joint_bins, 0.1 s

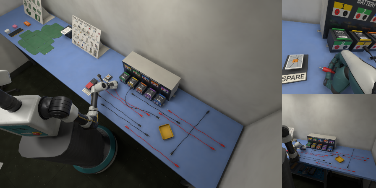R joints -2 9 94 -23 -61 85, 454 -352 -4, 37 14 -92, 36 -93 0, 1, tips 18 34 105, 19 56 107, 6 44 73, -10 40 65, -21 39 59. Torso joints 442. Base. Camera -332 -622 1207, 49 0 -87, -4 -100 -3

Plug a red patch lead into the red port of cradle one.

129 127 129 126 125 130 0 127 126 130 127 130 130 128 128 127 128 128 127 128 128 127 128 128 128 128
